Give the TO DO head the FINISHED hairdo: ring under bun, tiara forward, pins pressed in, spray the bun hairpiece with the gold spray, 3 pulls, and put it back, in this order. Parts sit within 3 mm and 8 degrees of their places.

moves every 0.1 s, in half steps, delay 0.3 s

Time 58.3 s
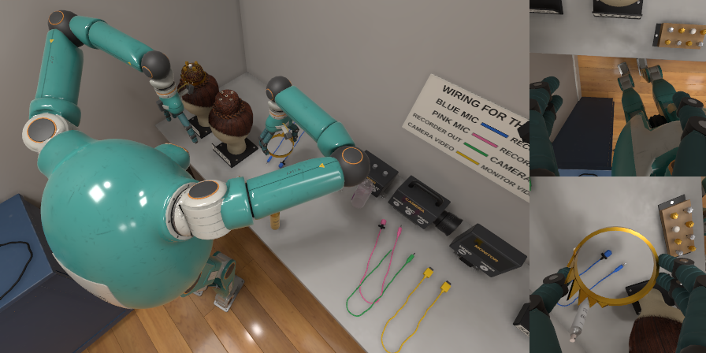C557 R504684404500600500407500463094t500441645i512552647m488552646e541628339 L422667412500600500566500425126t500573646i512427646m488427646e355599444

R495462504500536500500 L466500575
R493466508500538500500 L475500555
R490468511500540500500 L486500528
R486472513500540500500 L495500509
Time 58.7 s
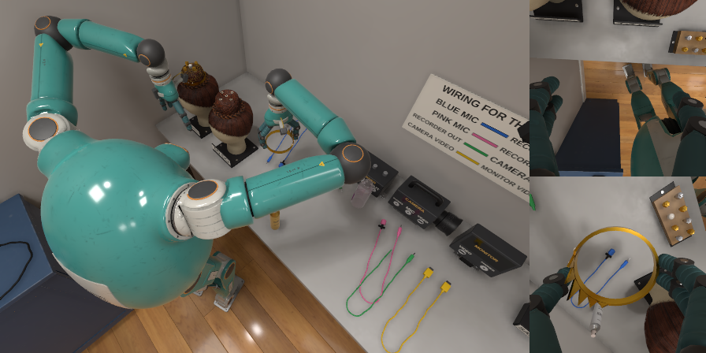C557 R503677404500600500401500486094t500441645i512552647m488552646e540625339 L415667428500600499567499425126t500573646i512427646m488427646e342603443

R481474515500538500500
R478476519500538500500
R475480522500538500500
R474482525500538500500
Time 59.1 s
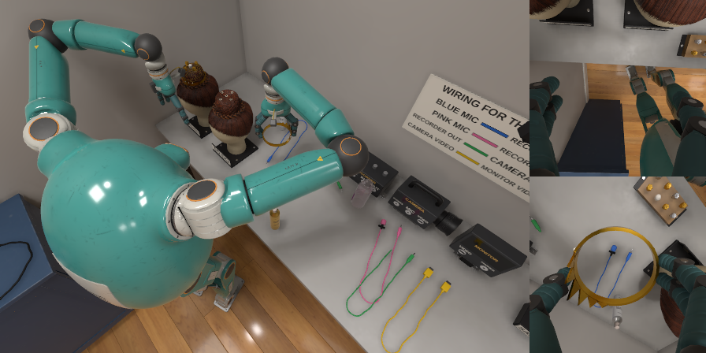C557 R500671407500600500401500515094t500441645i512552647m488552646e539623343 L413667432500600500566500425126t500573646i512427646m488427646e339604443

R474482525500538500500
R471482524500538500500e484484532
R471484524500538500500e483484530
R472482526500538500500
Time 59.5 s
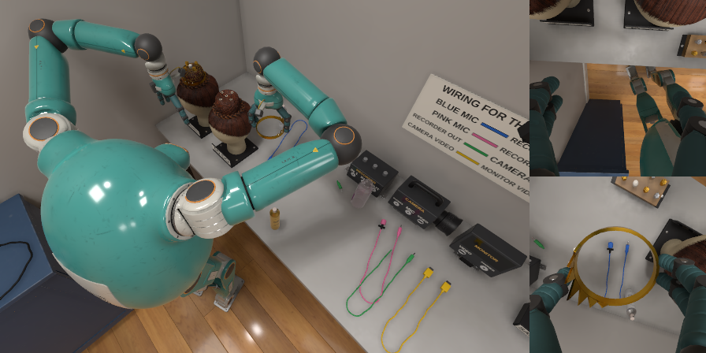C557 R495666412500600500409500542094t500441645i512552647m488552646e536621351 L413667432500600500566500425126t500573646i512427646m488427646e339603443

R472482526502538499500
R471484524502538499500
R474482525501538502500
R474482525501538502500
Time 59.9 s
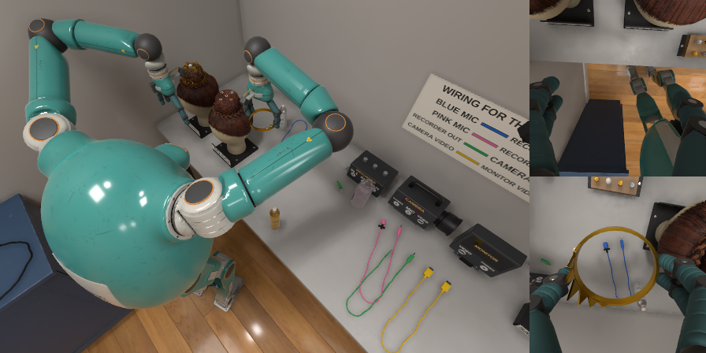C557 R488663417500600500425500566094t500441645i512552647m488552646e531618357 L413667432500600500566500425126t500573646i512427646m488427646e339603443

R471482524500538500500
R471482524500540500500
R472482526500538500500
R472482526500538500500
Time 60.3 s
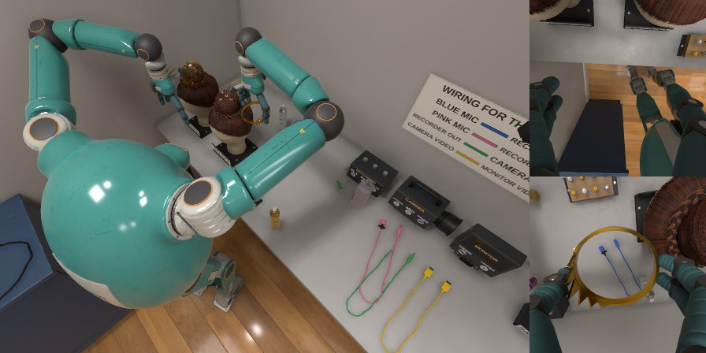C557 R483659423500600500447500585094t500441645i512552647m488552646e527616364 L413667432500600500567500425126t500573646i512427646m488427646e339603443

R471482524502538499500
R471482524502538499500
R472482526500538500500e471480522
R472482526500538500500
